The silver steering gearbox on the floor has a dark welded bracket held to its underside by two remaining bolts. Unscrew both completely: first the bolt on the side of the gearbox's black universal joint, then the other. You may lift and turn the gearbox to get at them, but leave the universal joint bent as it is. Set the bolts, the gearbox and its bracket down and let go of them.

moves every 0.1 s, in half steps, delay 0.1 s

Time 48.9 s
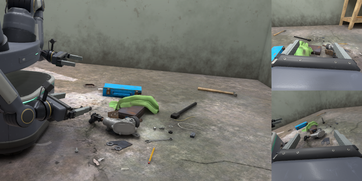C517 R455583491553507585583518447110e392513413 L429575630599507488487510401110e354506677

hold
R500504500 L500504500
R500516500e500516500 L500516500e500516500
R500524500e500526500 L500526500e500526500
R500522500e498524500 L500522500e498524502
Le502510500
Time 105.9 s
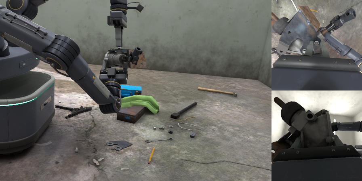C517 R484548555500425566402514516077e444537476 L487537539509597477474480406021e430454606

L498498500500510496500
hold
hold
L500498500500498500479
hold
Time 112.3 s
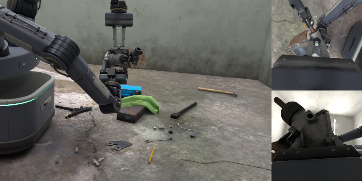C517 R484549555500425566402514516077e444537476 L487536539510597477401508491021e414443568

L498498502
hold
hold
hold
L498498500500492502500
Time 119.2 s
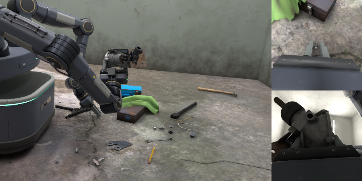C517 R484549555499426567403515516077e445536476 L464646618566575507511500401022e430530646

L496488500
L494476500
L490462500
L486448496504506502500e514452498
L484436492510514506500
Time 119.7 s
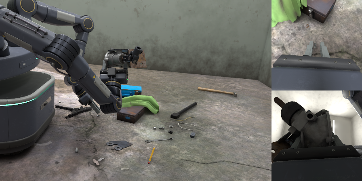C517 R484549555499426567402515516077e445536476 L462640618565575507510500401022e430527648

L490426486518528512500
L494422482528544519500
L501418474535560525500e550368415
L505420470541570527500
L509420466541578527500
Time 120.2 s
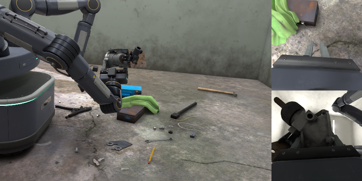C517 R484549555499426567402515516077e445537476 L460620613554584503470522407022e439500637

L509418464537584527500
L509420464533586525500e487384398
L509422464529588523500e474398413
L509420464528592519500
L509422466524592517500
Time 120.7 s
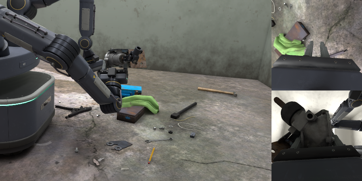C517 R484548555499426567402515516077e445536476 L462598603533594496411530467022e439467610

L509422464520594515500
L509424464516592510500
L509424466514594506500
L511428468512594502500
L511428466510596500500
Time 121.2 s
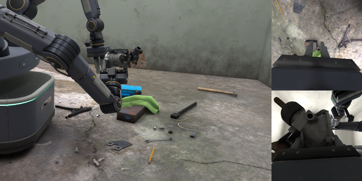C517 R484549555499426567402515516077e445536476 L465578594518598491418520553022e425450612

L509428464508596498500
L509430466508596496500
L509432466506596494500
L509434466506596492500e483504534
L509434466504596490500
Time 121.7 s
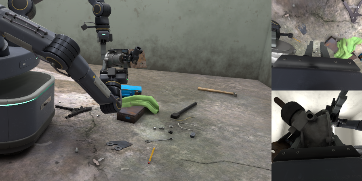C517 R484549555499426567402515516077e445536476 L468559585510598486492515598022e416447625

L511436466504594488500
L511438466504594486500
L511436466504596484500
L509438466504594484500
L509440464504596482500
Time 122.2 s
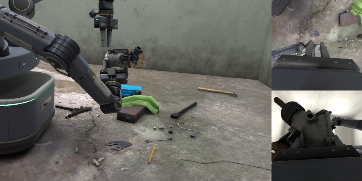C517 R484549555499426567403515516077e445536476 L471542576508598482572506569022e412447630

L511442464506596482500
L511444464507592480500e514516506
L511444462507594478500
L511450462507592478500
L511454458507592478500
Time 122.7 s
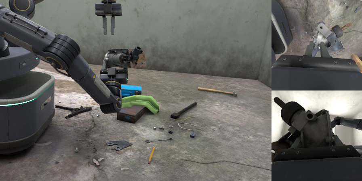C517 R484549555499426567403515516077e445536476 L474527566509598481598488487022e414450632

L509468458507588478500
L509488456507582480500
L509510462506564482500
L507528468504546488500
L505536476502526492500e532530495
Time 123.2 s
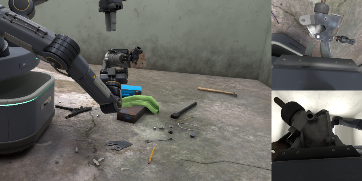C517 R484548555499426567403516516077e445536476 L477524556512597479562476425022e421454629

L504536484500512496500e526526497
L502526492
L500512498
hold
L498498500
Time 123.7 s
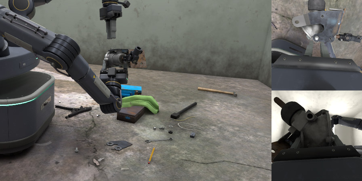C517 R484548555499426567403515516077e445536476 L478531553512597479554476420022e426459628

hold
L500502498
L500512496
L502524494500498500500
L502532492
L502534492500498500500
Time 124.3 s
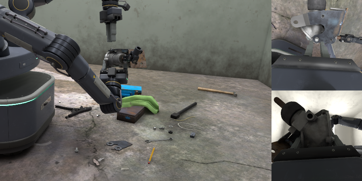C517 R484548555499426567403515516077e445536476 L478535552512597479555476420022e428460628

L502528494
L502522496
L500516496
L500508498
L500502498
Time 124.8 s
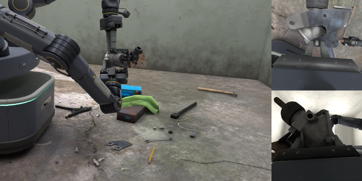C517 R484548555499426567403515516077e445536476 L479542550512597479556476420022e431463626

hold
L498498500
hold
L498498502500500500478
hold
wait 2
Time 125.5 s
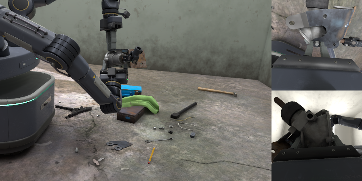C517 R484549555499426567403515516077e445536476 L479542550512597479556476421019e431463626

hold
hold
L500498500496476506500
L500498500492436516500
L498498500489406522500e494482486
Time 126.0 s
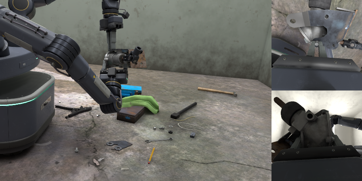C517 R484549555499426568402515516077e445536476 L479542550511597478566476429011e431463626

L498498500489396524500
L498498502487394524500
L498498502487396524500
L498498502489396524500
L498498500489394524500e491480478
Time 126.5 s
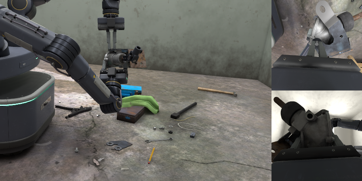C517 R484549555499426568403516516077e445536476 L479542550511597478598492517011e428456621

L496498500487394524500
L496498500487396524500
L496498500487396524500
L496498500487394526500
L496498500487396526500
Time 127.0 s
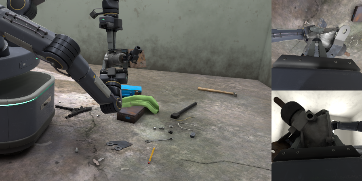C517 R484549555499426568403516516077e445536476 L479542550512597478540516590011e424450615

L496498500487396524500e493486478
L496498498489396524500
L496498498487394526500
L496498498487396524500
L496498498487396524500
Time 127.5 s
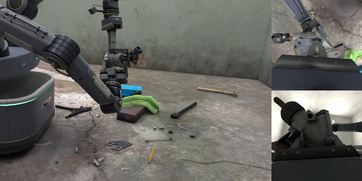C517 R484549555499426567403516516077e445537476 L479542551511597478443525579011e421446608

L496498498487398524500
L496498498487398524500
L496498498487398522500e491490476
L496498498487396522500
L496498498487396524500
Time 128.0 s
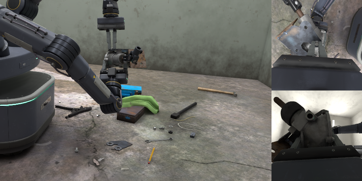C517 R484548555499426567403516516077e445537476 L479542551512597478401511494011e418442601

L498496498487396524500
L498498498487396524500
L498498498489398524500e485490448
L498498498492420518500e484492444
L498498498496460508500
